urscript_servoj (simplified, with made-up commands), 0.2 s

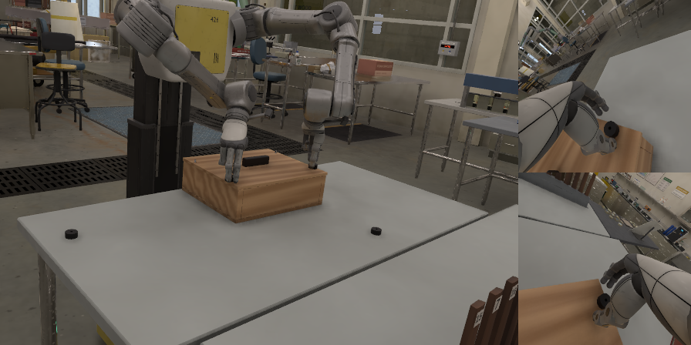R joints 80 43 -109 125 47 -95 156, 550 -160 129, 2 -2 -100, 68 -74 3, 54, tips 13 15 134, 25 86 135, 7 86 135, -10 43 71. L joints 96 28 -126 74 -59 83 0, 548 163 130, -2 2 -100, 68 -74 -3, 55, tips 13 -15 134, 25 -86 135, 6 -86 135, -10 -43 71. Torso joints 795. Base. Camera 1502 -966 529, -69 65 -30, 66 75 10
right: servoj([1.3927, 0.7508, -1.8973, 2.1796, 0.8226, -1.6645, 2.7233])
right: rq_move(121)
right: set_thumb([0.013, 0.015, 0.134])
right: set_index([0.025, 0.086, 0.135])
right: set_middle([0.007, 0.086, 0.135])
right: set_ring([-0.010, 0.043, 0.071])
left: servoj([1.6680, 0.4944, -2.2067, 1.2909, -1.0368, 1.4496, 0.0049])
left: rq_move(121)
left: set_thumb([0.013, -0.015, 0.134])
left: set_index([0.025, -0.086, 0.135])
left: set_middle([0.006, -0.086, 0.135])
left: set_ring([-0.010, -0.043, 0.071])
set_torso([0.795])
set_base([0.000, 0.000, 0.0000])

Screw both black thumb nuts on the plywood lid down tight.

right: servoj([1.3859, 0.7556, -1.9023, 2.1925, 0.8128, -1.6696, 2.7323])
right: rq_move(122)
right: set_thumb([0.013, 0.016, 0.134])
right: set_ring([-0.010, 0.044, 0.071])
left: servoj([1.6609, 0.4835, -2.2055, 1.2693, -1.0349, 1.4546, -0.0030])
left: rq_move(120)
left: set_thumb([0.013, -0.014, 0.133])
set_base([0.000, 0.000, 0.0002])
